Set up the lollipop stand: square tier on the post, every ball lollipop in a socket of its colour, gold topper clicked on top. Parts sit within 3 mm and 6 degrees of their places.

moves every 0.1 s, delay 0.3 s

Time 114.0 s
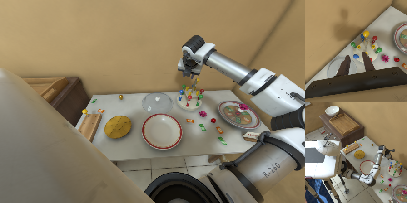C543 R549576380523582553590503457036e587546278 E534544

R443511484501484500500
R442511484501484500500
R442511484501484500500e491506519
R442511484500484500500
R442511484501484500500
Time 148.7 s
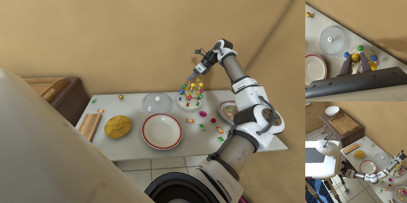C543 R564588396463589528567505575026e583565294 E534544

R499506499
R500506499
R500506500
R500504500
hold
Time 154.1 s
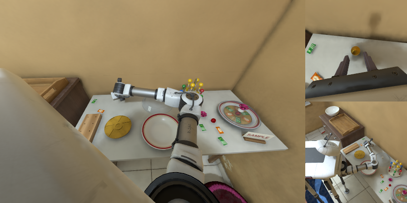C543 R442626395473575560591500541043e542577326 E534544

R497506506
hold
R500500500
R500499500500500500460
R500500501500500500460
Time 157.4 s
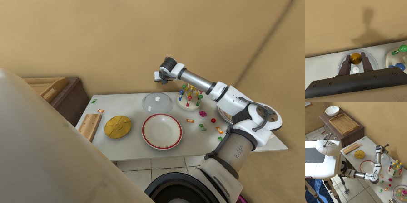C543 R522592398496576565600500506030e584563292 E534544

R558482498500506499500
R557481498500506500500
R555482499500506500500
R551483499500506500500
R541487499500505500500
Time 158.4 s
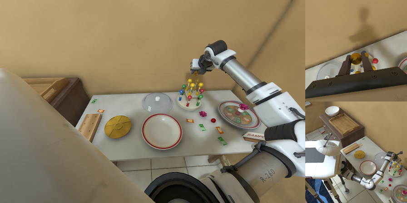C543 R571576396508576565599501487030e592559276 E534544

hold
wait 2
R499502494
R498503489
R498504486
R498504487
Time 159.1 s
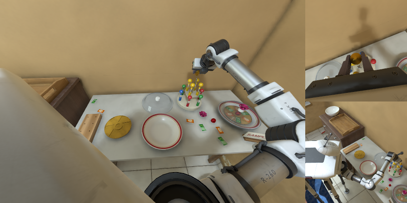C543 R573576396509576565599500486030e592559276 E534544

R498504492500500500500
R500504497
R500504500
R500504500
R500503500
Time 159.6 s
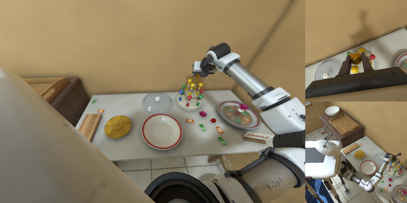C543 R572578390509575565599500486030e594560271 E534544

R500503500
R500503500
hold
hold
hold
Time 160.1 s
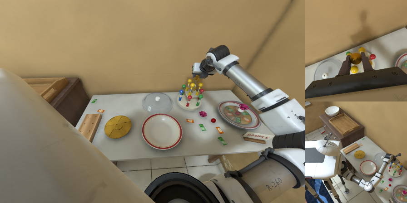C543 R572580390509576565599500486030e594561270 E534544

R500502500
R500505501
R500508501
R500511501500500500500
R500514501
R500516502
R500516502
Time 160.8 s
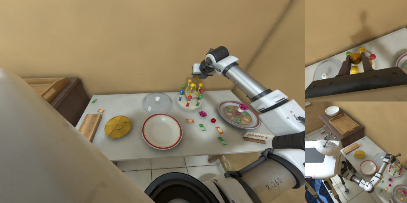C543 R572580391509575566599500486030e595562270 E534544

R500515502
R500511501
R499506501
R499502500
R499498500
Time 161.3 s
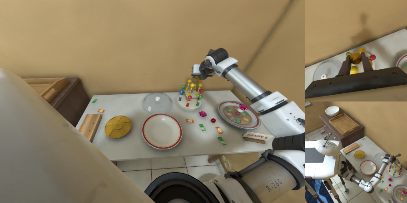C543 R572580391509574567599500486030e595563270 E534544

hold
hold
hold
hold
hold
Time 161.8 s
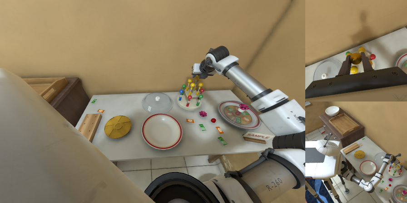C543 R572580390509575565599500486030e594561270 E534544

R500500500
hold
hold
hold
R500500500500500500513
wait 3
R500500500
hold
hold
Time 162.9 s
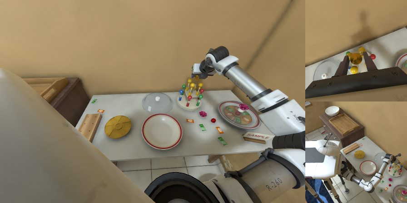C543 R572580390509575565599500486043e594561270 E534544

R499491494
R498480487
R497468478
R497462473
R496458471
R496458471
R497466476
R498476483
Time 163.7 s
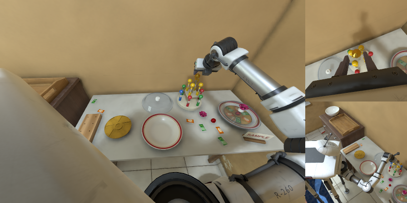C543 R571569383509575565599500486043e595556265 E534544

R499488492
hold
R500500500
hold
hold
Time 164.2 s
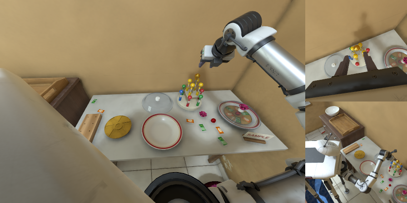C543 R569554372509575565599500486043e594549259 E534544

hold
hold
hold
hold
hold
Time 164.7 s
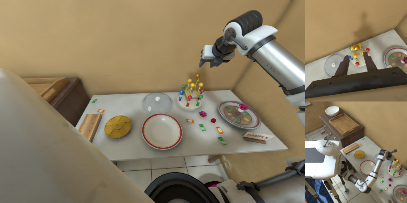C543 R569554372509575565599500486043e594549259 E534544

hold
hold
hold
hold
hold
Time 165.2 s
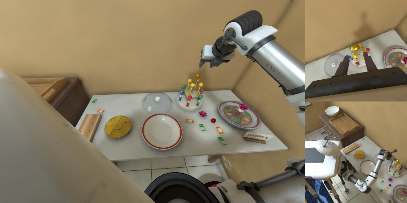C543 R569554372509575565599500486043e594549259 E534544

done
